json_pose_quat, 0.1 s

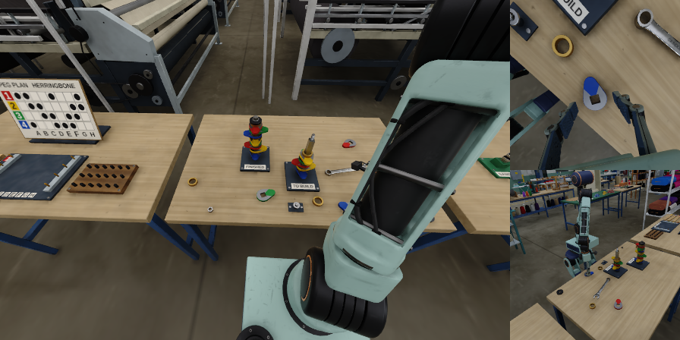R 316 -230 892, 0 0 -100, 88 -47 0, 80. Base. Camera -4 139 1487, 62 3 -78, 5 -100 0
{"arm": {"position": [0.316, -0.230, 0.892], "rotation": [0.002, -0.857, -0.516, 0.000], "gripper": 0.080}, "base": [0.000, 0.000, 0.000]}

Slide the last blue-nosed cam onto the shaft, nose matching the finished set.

{"arm": {"position": [0.316, -0.229, 0.875], "rotation": [0.001, -0.857, -0.516, -0.001]}}
